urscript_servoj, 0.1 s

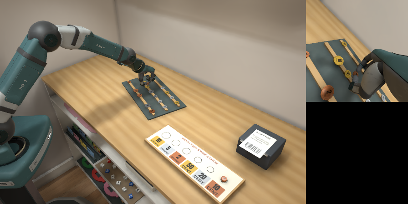R joints -43 41 86 16 0, 543 465 40, 0 0 -100, 74 68 0, 5, tips 18 32 106, 18 60 108, 7 44 64. Torso joints 553. Camera 605 -563 694, -3 80 -60, 100 0 -6
servoj([-0.7435, 0.7079, 1.5032, 0.2809, 0.0000])
rq_move(243)
set_thumb([0.018, 0.032, 0.106])
set_index([0.018, 0.060, 0.108])
set_middle([0.007, 0.044, 0.064])
set_torso([0.553])

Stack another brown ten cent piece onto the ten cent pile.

servoj([-0.6632, 0.6682, 1.5731, 0.2528, -0.0012])
rq_move(255)
set_thumb([0.018, 0.038, 0.103])
set_index([0.019, 0.055, 0.105])
set_middle([0.007, 0.045, 0.063])
